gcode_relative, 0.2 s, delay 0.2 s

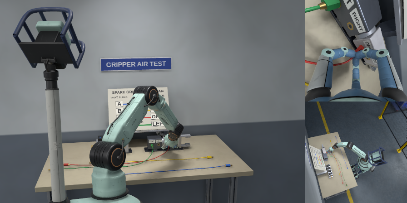R 520 -423 51, 75 -2 -66, 32 -87 39, 2, tips 0 -10 133, 5 3 130, -10 5 133. Base. Camera -1302 70 804, 95 -20 -24, -21 -98 0

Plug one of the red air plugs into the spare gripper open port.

G91 G1 X-0.5 Y0.2 Z-0.1 A0.0 B0.0 C0.0 S0.0
M100 (thumb) 0.0 0.7 0.1
M100 (index) -1.0 -0.7 -0.6
M100 (middle) 1.5 -1.0 -1.0
